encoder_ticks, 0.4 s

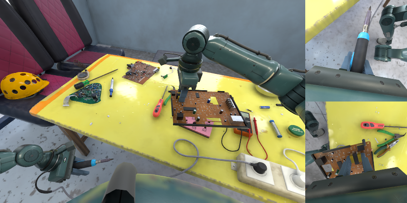R joints 72 42 -64 102 79 -104 -23, 470 -187 813, 2 3 -100, 98 -20 2, 30. L joints 63 64 -107 104 100 -34 -64, 355 218 580, 2 -53 -85, -100 -3 0, 26. Torso joints 234. Base. Head -10 45. Camera 110 -14 1165, 70 -12 -71, -17 -99 0
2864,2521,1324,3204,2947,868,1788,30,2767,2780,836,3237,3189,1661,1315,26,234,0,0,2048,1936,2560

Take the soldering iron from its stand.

2866,2519,1323,3202,2948,863,1789,0,2502,2713,1025,3048,3575,1679,838,0,235,0,0,2048,1936,2560
